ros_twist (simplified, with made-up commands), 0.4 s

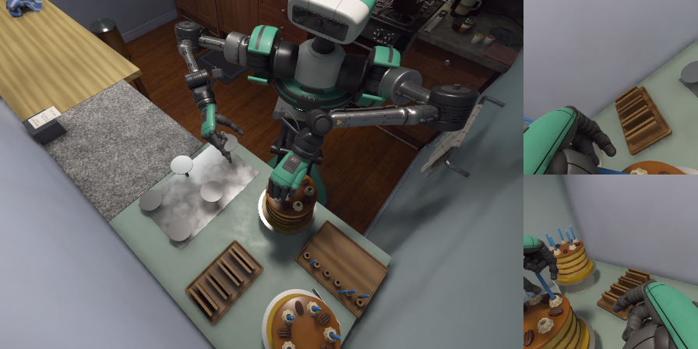R 406 -194 277, 8 75 -65, 100 -8 3, 60, tips 15 -5 124, 15 98 125, 6 44 74, -10 40 66, -22 39 60. L 520 -18 274, 9 -1 -100, -92 38 -9, 16, tips 14 -25 124, 15 -69 126, 7 -44 74, -10 -41 66, -21 -39 59. Base. Camera 824 11 887, -48 -13 -87, -28 96 1

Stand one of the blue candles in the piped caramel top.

right_twist: {linear: {x: 0.000, y: 0.000, z: 0.000}, angular: {x: 0.00, y: 0.00, z: 0.00}}
right_gripper: {position: 0.060}
right_thumb: {thumb_x: 0.000, thumb_y: 0.000, thumb_z: 0.000}
right_index: {index_x: 0.000, index_y: 0.000, index_z: 0.000}
right_middle: {middle_x: 0.000, middle_y: 0.000, middle_z: 0.000}
right_ring: {ring_x: 0.000, ring_y: 0.000, ring_z: 0.000}
right_little: {little_x: 0.000, little_y: 0.000, little_z: 0.000}
left_twist: {linear: {x: 0.014, y: 0.028, z: 0.011}, angular: {x: -0.33, y: 0.14, z: 0.00}}
left_gripper: {position: 0.015}
left_thumb: {thumb_x: 0.003, thumb_y: -0.001, thumb_z: -0.001}
left_index: {index_x: 0.000, index_y: 0.000, index_z: 0.000}
left_middle: {middle_x: 0.000, middle_y: 0.000, middle_z: 0.000}
left_ring: {ring_x: 0.000, ring_y: 0.000, ring_z: 0.000}
left_little: {little_x: 0.000, little_y: 0.000, little_z: 0.000}
cmd_vel: {linear: {x: 0.000, y: 0.000}, angular: {z: 0.000}}
